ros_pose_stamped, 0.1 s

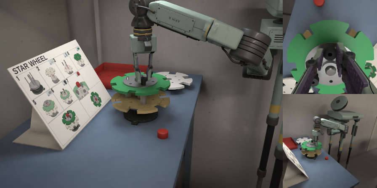R 635 273 1041, 0 0 -100, 88 47 0, 25. Base. Camera 371 1198 1380, 26 -88 -39, -96 -28 -1
pose: {position: {x: 0.6346, y: 0.2729, z: 1.0411}, orientation: {x: -0.515, y: -0.857, z: 0.000, w: 0.002}}
gripper: {position: 0.0250}
base: {forward: 0.0000, left: 0.0000, turn_left: 0.000}

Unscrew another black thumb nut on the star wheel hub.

pose: {position: {x: 0.6346, y: 0.2729, z: 1.0421}, orientation: {x: -0.288, y: -0.958, z: -0.003, w: -0.001}}
gripper: {position: 0.0191}
